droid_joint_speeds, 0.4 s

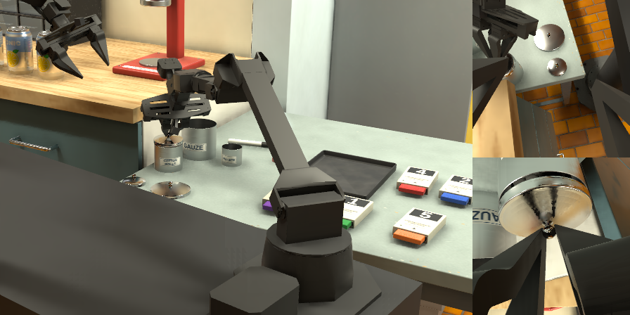R joints 57 61 40 1 39 -2, 447 137 90, 35 56 -75, -85 52 -1, 8. L joints 19 -14 128 51 58 63, 317 240 241, 5 -71 -70, -93 22 -29, 66. Camera -840 -988 643, 76 55 -34, 60 -80 3

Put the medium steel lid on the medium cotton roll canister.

[0.00, 0.04, -0.03, 0.00, 0.00, 0.00, 1.00, 0.00, 0.00, 0.00, 0.00, 0.00, 0.00, 0.00]
